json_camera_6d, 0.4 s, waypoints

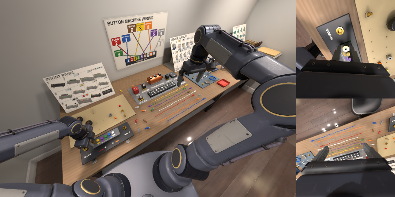R 222 -91 542, 0 66 75, -95 23 -20, 110. L -337 262 595, 0 66 75, -12 -75 65, 28. Base. Camera 705, 0 -66 -75
{"right": {"position": [0.222, -0.091, 0.542], "rotation": [0.309, 0.717, -0.625, -0.951, 0.232, -0.204], "gripper": 0.110}, "left": {"position": [-0.337, 0.262, 0.595], "rotation": [-0.993, 0.090, -0.076, -0.118, -0.748, 0.653], "gripper": 0.028}, "base": [0.000, 0.000, 0.000]}

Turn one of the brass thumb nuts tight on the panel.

{"right": {"position": [0.222, -0.091, 0.542], "rotation": [0.309, 0.717, -0.625, -0.951, 0.232, -0.204], "gripper": 0.110}, "left": {"position": [-0.337, 0.263, 0.595], "rotation": [-0.526, 0.642, -0.557, -0.850, -0.395, 0.347], "gripper": 0.028}, "base": [0.000, 0.000, 0.000]}
